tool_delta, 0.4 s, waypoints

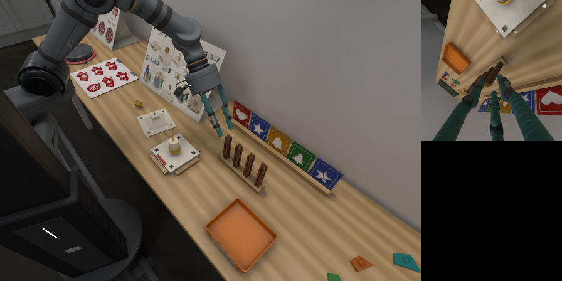R 50 543 522, 38 83 -42, -55 56 62, 38. Base. Camera 1490, 2 76 65, 100 -2 0

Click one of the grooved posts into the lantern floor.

R499500541 B500500500
